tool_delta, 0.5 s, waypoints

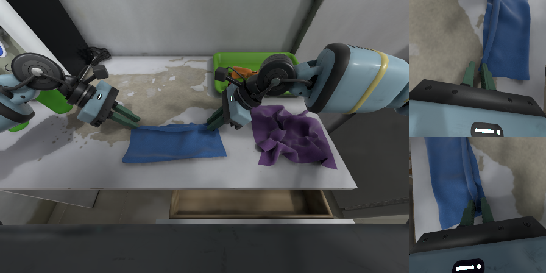R 20 352 270, -61 79 -1, -1 1 100, 16. L -216 352 280, 61 79 0, 1 0 -100, 16. Base. Head 0 57. Camera 496, 0 84 54, 100 0 0

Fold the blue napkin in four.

R516508475500500500500 L516493474500500500501 E499499
